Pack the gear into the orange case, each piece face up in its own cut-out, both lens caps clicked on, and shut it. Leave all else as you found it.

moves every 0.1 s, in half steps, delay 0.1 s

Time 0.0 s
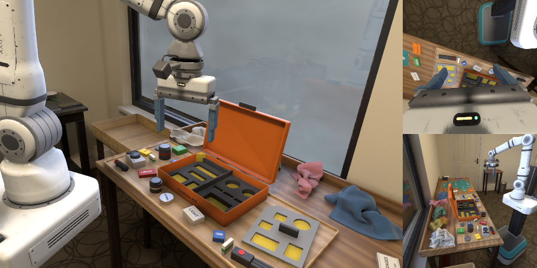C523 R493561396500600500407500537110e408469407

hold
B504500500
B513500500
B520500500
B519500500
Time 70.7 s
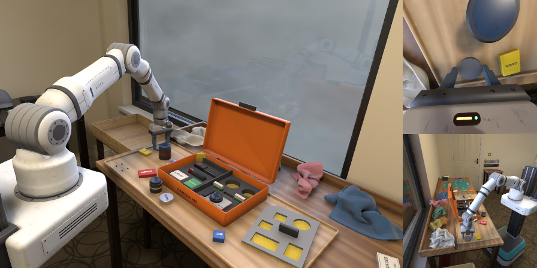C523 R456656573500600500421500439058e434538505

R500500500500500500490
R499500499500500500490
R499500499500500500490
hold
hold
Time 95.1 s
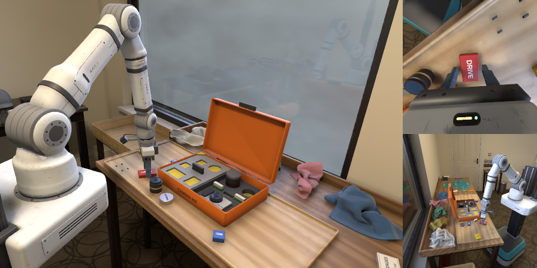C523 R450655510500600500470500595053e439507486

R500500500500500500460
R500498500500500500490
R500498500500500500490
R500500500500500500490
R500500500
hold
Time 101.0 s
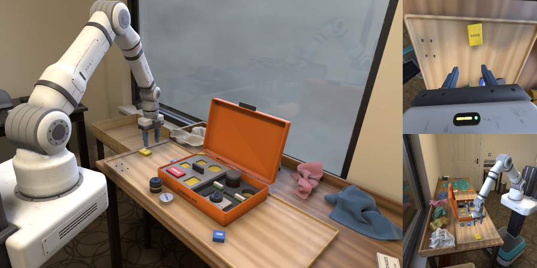C523 R447637544501600499562500578054e431505488

R454508567501494501500
R475526539
R489544517
R497544503
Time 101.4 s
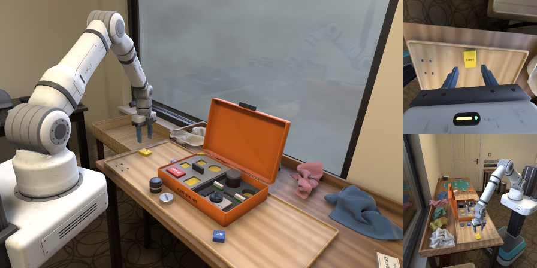C523 R439640557500600499559501581054e425513495

R500530500
R501514499
R501504499
hold
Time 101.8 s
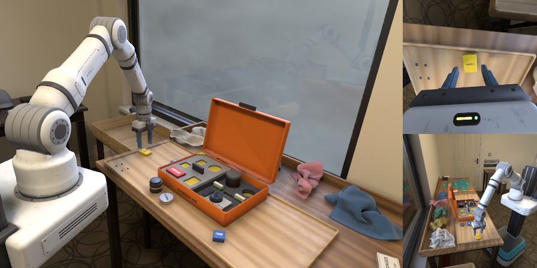C523 R439646557500600499559501580054e425518498

hold
hold
R500506500
R500514500
R500530500
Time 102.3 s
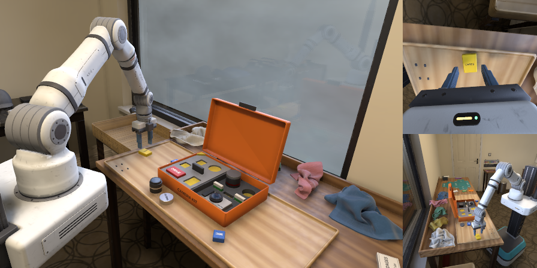C523 R439647557500600499559500580054e425518498

R500540500
R500534497
R500520500500500500460
R500508500500500500460
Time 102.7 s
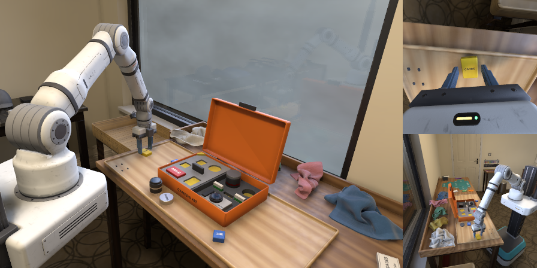C523 R439654557500600499559501580054e426522501

R500502500500500500460
R500500500500500500460
R499500499500500500460
R499500499500500500490
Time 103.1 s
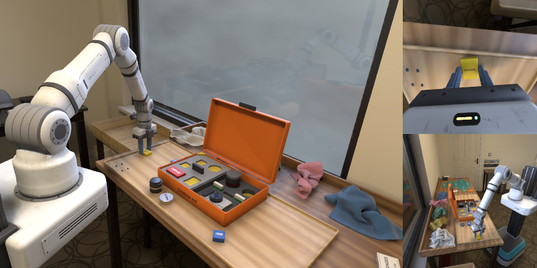C523 R439655557500600499559501580039e426523501

R500500500500500500490
R500500500500500500490
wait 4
R501486499
R507468493500496500500
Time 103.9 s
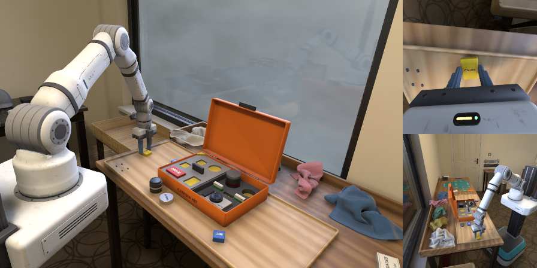C523 R439654557500600499559501580039e426523501

R520436472500484500500
R539416449500470500500
R561420420500456500500
R577446399500448500500
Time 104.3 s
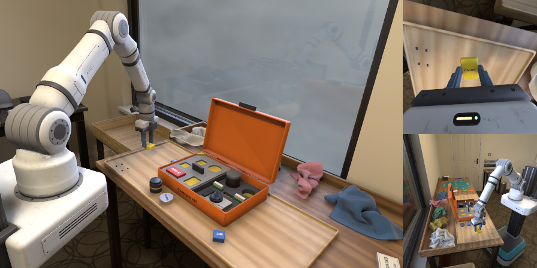C523 R445640549500600500546500589039e428513495

R585474391500444500500
R586492389497442500500
R586498389497442500500
R586500389499442499500
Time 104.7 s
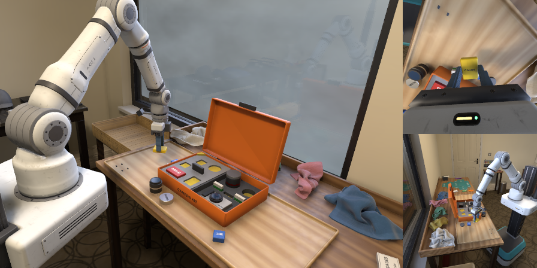C523 R463635526499600500506500600039e438501481

R586500386500442500500
R588500388500442500500
R586500389499442499500
R584500392499442499500
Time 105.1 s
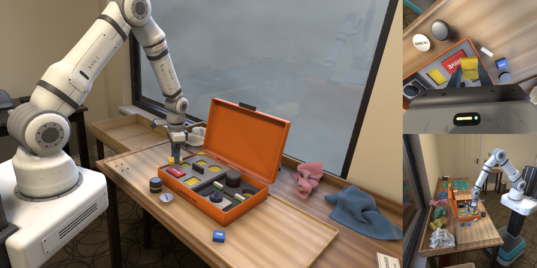C523 R482635503499600500464499593039e450498468

R576502404499446499500
R562502421499454499500
R538510450499470499500
R518516478500486500500
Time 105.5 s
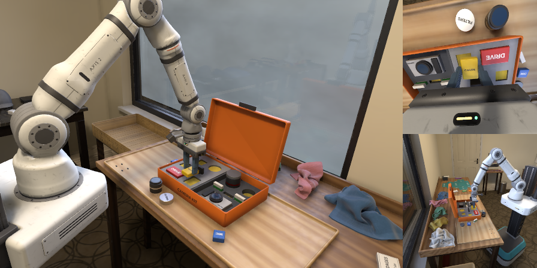C523 R496636484499600500433500574039e459497457

R507516495
R503512500
R500508500
hold
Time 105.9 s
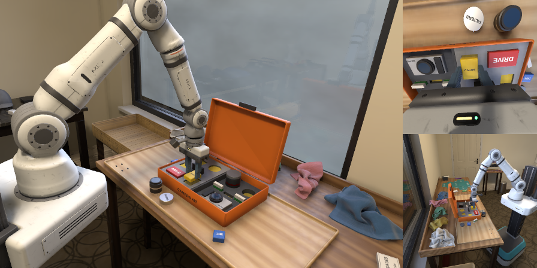C523 R498639482499600500431499572039e463499456

hold
hold
R499500501
R499506501499500499500
R499510501
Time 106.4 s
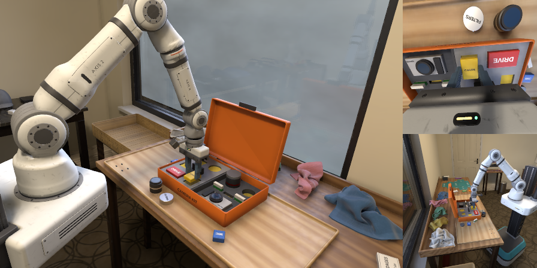C523 R498639483499600500431500572039e463499456

R499510501
R500508500
R501508499
R500510500
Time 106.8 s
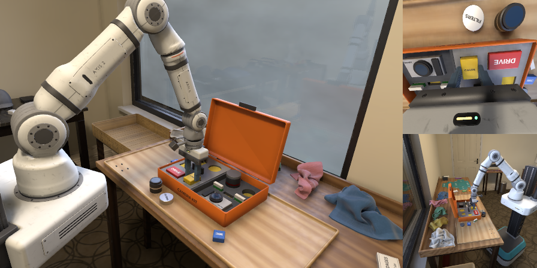C523 R497642483500600499431500572039e464501457

R500510500
R499508499
hold
R500500500
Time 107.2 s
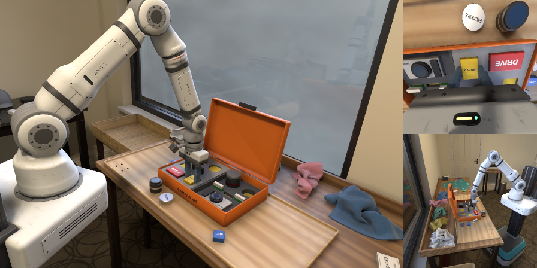C523 R497643483500600499431500572039e465502458

hold
hold
R500500500500498500510
R500500500500498500507
hold
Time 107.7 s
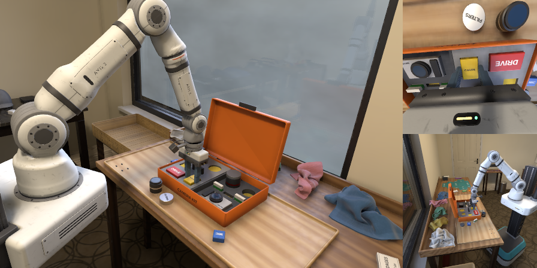C523 R498643483500600499430500572040e465502458

hold
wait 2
R497488497
R491476495500502500500
R472466480500504500500
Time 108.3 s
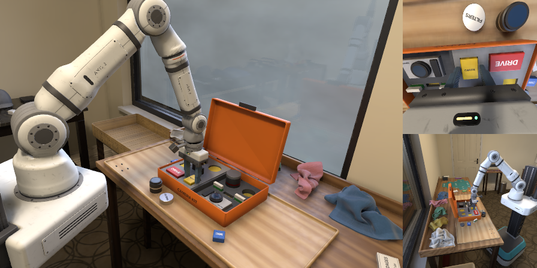C523 R497643483500600499430500571046e464501458

R451468465500508500520
R429478450500510500500
R416492444501512501500
R423502448501510501500
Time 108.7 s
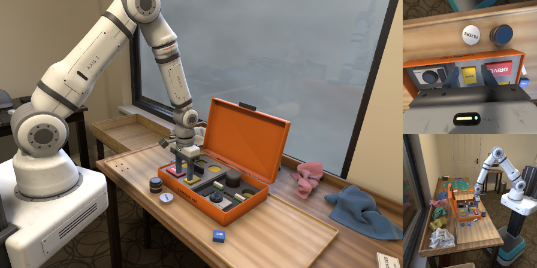C523 R488637476500600500434500575057e458494453

R442512460500508500500
R467530477
R487546491499502501500
R499542499
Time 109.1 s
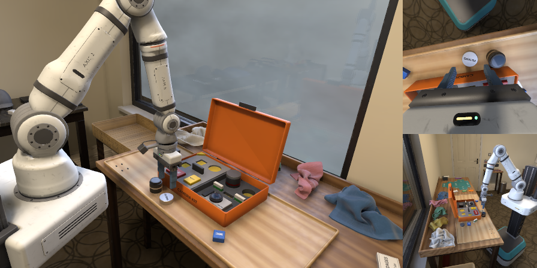C523 R475640467500600500438500579066e456492452

R501528501
R500512500
hold
R500500500
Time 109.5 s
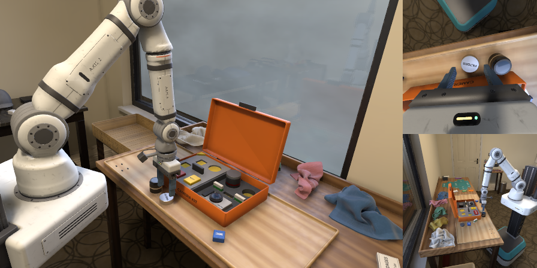C523 R475646467500600500439500579066e460497455

hold
hold
R500506500
R500514500
R500530500
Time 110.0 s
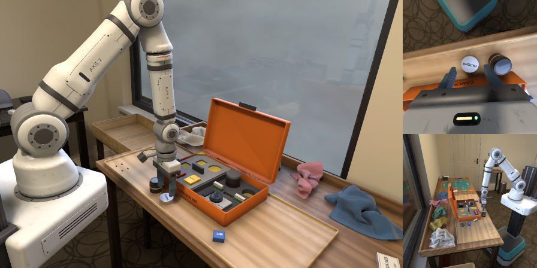C523 R475647467500600500439500579066e461497456

R500538500
R500534500
R501520501500500500460
R500508500501500499460
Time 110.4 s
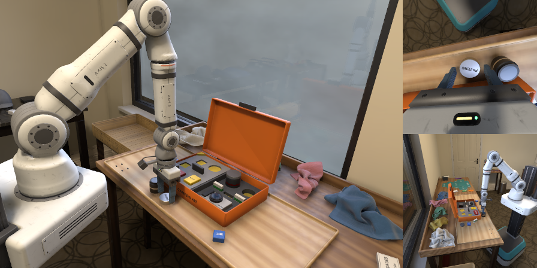C523 R475653467499600500439500579066e465503459

R500502500501500499460
R499500499500500500460
R500500500500500500460
R500500500500500500490
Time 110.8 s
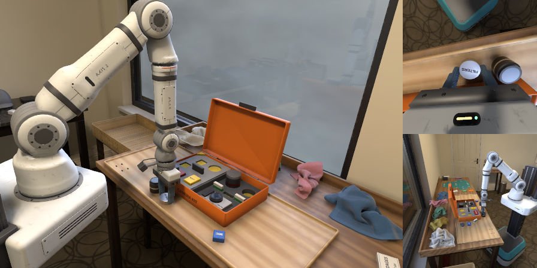C523 R475655467500600500439500579051e466504459

R500500500500500500490
R500500500500500500490
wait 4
R500492500
R501480501
R504456504
R512434511
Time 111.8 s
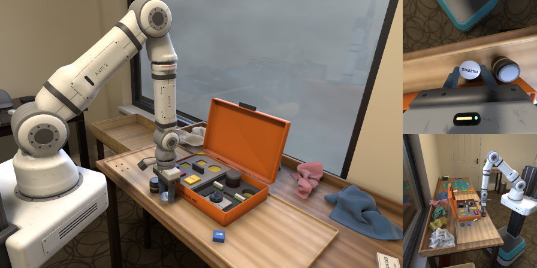C523 R475653467500600500439500579050e465503459

R525420520500498500500
R538416533500496500500
R550420543500494500500
R560430553500494500500
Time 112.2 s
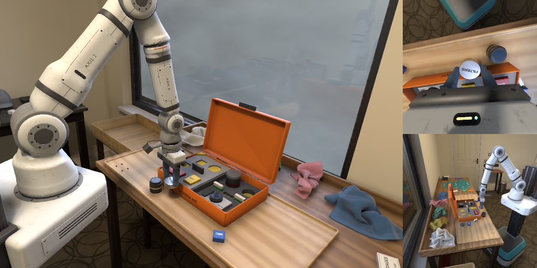C523 R480637471500600500438500578050e455491452

R569454561500494500500
R578476569
R586492577500496500500
R592498583500494500500
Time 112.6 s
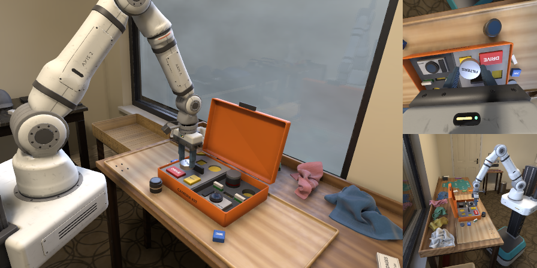C523 R494626484500600500435500576050e454491453

R595502586500494500500
R591506581500494500500
R572518564501496499500
R545532542
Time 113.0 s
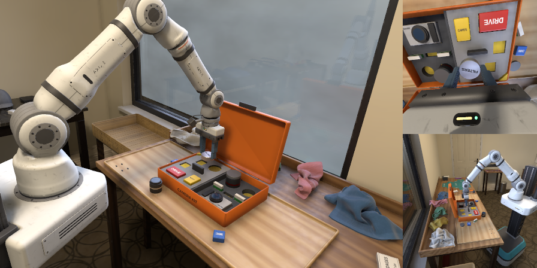C523 R514626502499600499431500573050e463503461

R522548520
R509554508
R503542500
R501524499
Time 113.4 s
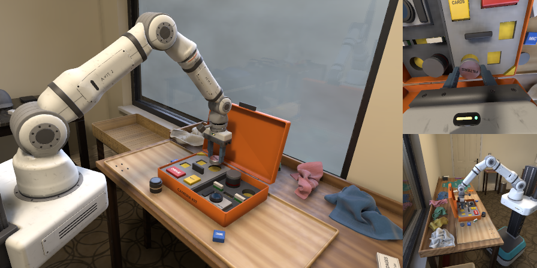C523 R520636508500600500431500572050e469513466

R499510499
hold
hold
hold
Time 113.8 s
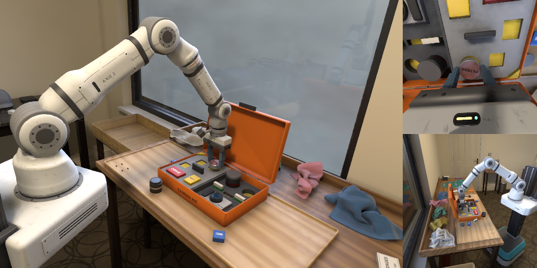C523 R520639508500600500431500572050e470515467

hold
R500500500500498500500
R500504500
R499506499
R499508499
R500510500
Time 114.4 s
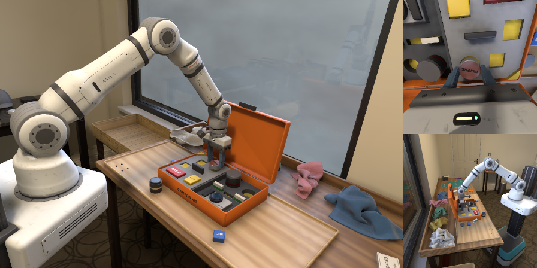C523 R520640508500600500430500572050e470515467

R500510500
R500510500
R499510499
R500508500
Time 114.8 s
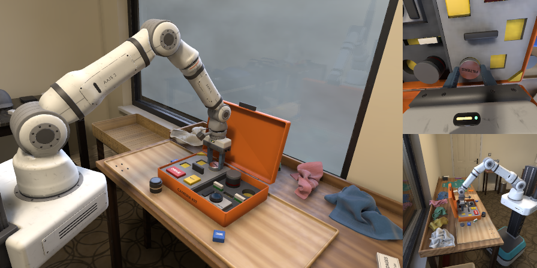C523 R520642508500600500430500572050e471517468

R500506500
hold
hold
R499502499500498500510
